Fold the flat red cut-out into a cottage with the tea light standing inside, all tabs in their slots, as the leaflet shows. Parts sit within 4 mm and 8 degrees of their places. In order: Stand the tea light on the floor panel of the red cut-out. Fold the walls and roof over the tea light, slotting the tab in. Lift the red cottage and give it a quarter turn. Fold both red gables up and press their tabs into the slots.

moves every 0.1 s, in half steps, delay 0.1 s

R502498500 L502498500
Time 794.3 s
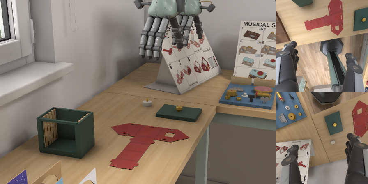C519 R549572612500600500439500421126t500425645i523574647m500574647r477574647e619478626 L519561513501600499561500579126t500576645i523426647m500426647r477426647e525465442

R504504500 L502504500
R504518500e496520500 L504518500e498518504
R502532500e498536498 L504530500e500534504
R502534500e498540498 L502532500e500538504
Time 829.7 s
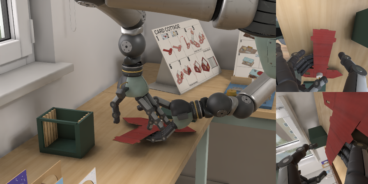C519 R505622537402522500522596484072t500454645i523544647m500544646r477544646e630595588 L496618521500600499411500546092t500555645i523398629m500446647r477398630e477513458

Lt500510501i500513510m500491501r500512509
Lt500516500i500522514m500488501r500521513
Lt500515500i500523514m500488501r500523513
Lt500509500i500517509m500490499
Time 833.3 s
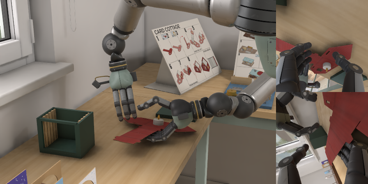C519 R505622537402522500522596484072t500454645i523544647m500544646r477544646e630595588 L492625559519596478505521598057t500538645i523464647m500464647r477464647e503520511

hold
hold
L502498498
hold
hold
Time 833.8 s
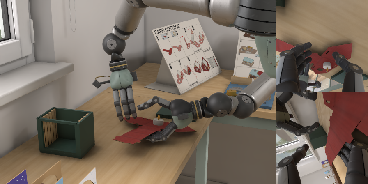C519 R505622537402522500522596484072t500454645i523544647m500544646r477544646e630595588 L492625559519596478505521598057t500538645i523464647m500464647r477464647e504520511

L502498496
L501498494
hold
hold
hold
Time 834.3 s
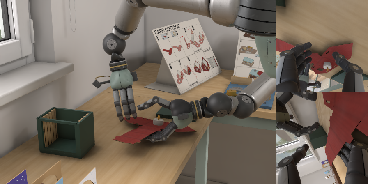C519 R505622537402522500522596484072t500454645i523544647m500544646r477544646e630595588 L492625559519596478505521598057t500538645i523464647m500464647r477464647e503520511

L500502498
L498508500
L496514500
L496518502
L498520502
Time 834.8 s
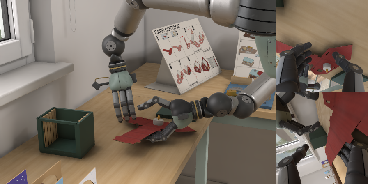C519 R505622537402522500522596484072t500454645i523544647m500544646r477544646e630595588 L491628559519596478505521598057t500538645i523464647m500464647r477464647e505523512

L500518500502500500500
L500516498e502528504
L500516496e507532505
L500516496e509528507
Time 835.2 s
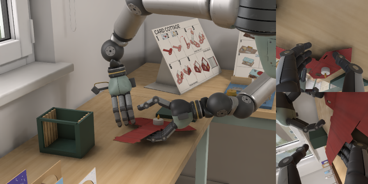C519 R505622537402522500522596484072t500454645i523544647m500544646r477544646e630595588 L490632560519596479505521598057t500538645i523464647m500464647r477464647e505528513

L502516498e511524507
L504512496
L503512494
L501512494
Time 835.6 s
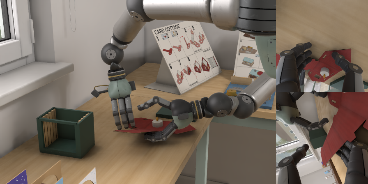C519 R505622537402522500522596484072t500454645i523545647m500544646r477544646e630595588 L490634560519596480505519598054t500536644i523464647m500464647r477464647e505530513

Lt500503501
Lt500504501
Lt500505501
Rt500502500m500498500r500498500 Lt500506501
R500498500496500502500t500505500i500498500r500497500
R500496500491502507500t500510500i500495500m500495500r500495500 Lt500507502
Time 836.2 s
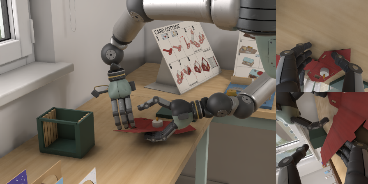C519 R505622537402521500521596483071t500455645i523545647m500544646r477543646e630595588 L490634561519596481506519598053t500535644i523464647m500464647r477464647e505530513

R500494502481502512500t500514499i500492500m500493500r500493500 Lt500508502
R500490502474502517500t500512499
R500490504472502519500t500497500i500497500m500499500r500500501 Lt500509502
R500488504470502521500t500496501i500501500m500499500r500499500
